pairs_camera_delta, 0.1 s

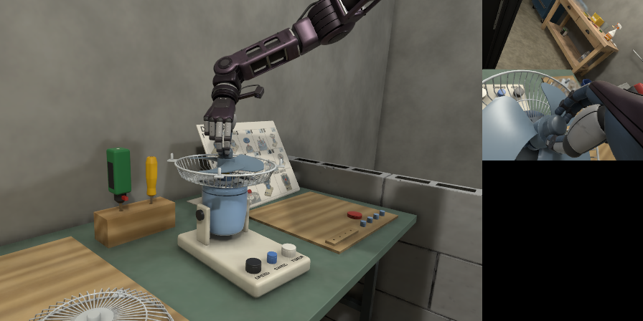R -35 -26 736, -3 99 17, -14 16 -98, 25, tips 13 21 105, 20 61 105, 5 57 105, -8 33 55, -18 33 50. Base. Camera 363, 4 -98 -20

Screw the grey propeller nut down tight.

position x=+0 y=+1 z=+0 rotation rx=-0.1 ry=+16.1 rz=+2.9 grip=-17 thumb thumb_x=+0 thumb_y=+7 thumb_z=-2 index index_x=+0 index_y=-5 index_z=+0 middle middle_x=+0 middle_y=-3 middle_z=-2 ring ring_x=+0 ring_y=+0 ring_z=+0 little little_x=+1 little_y=+0 little_z=-1 | base forward=+0 left=+0 turn_left=+0.0
